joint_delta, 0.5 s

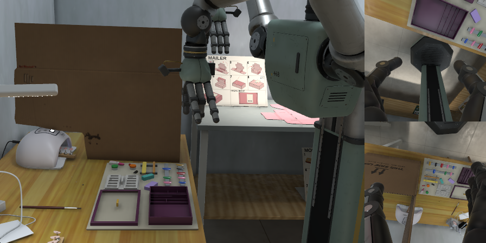R joints 9 135 42 138 -72 65 75, 281 -251 432, 0 0 -100, 0 100 0, 126, tips 0 -75 145, 23 74 147, 0 74 147, -23 74 147. L joints 131 26 -114 112 -73 33 -98, 472 113 296, 0 0 -100, 0 -100 0, 80, tips 0 54 145, 23 -103 129, 0 -43 145, -23 -103 129. Torso joints 680. Base. Camera 830 1112 565, -30 -92 -27, -95 30 3

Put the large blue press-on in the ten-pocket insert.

R502499502502500503503500 L501503502505500500503466t500484489i500501500m500521486r500501500
